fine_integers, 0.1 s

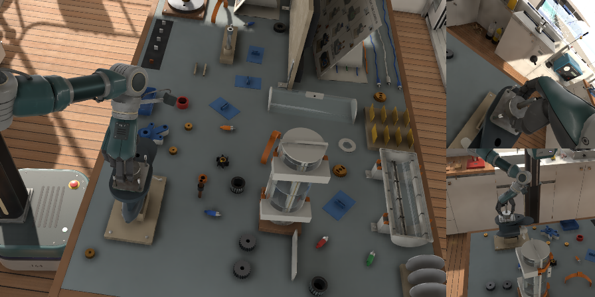R 467 -366 222, 0 -1 -100, -13 -99 1, 41, tips 15 18 124, 24 75 125, 6 74 125, -10 40 61, -21 39 55. Camera 596 -1042 1163, 9 62 -78, 100 -3 9
46657,-36569,22234,31215,-1978,3,4146,1537,1785,12423,2406,7454,12515,603,7408,12499,-962,3990,6107,-2075,3942,5536

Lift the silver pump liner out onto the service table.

46640,-36551,25593,31217,-1980,4,2646,1706,4162,11880,2273,6189,12234,583,6198,12116,-965,3993,5902,-2074,3940,5360
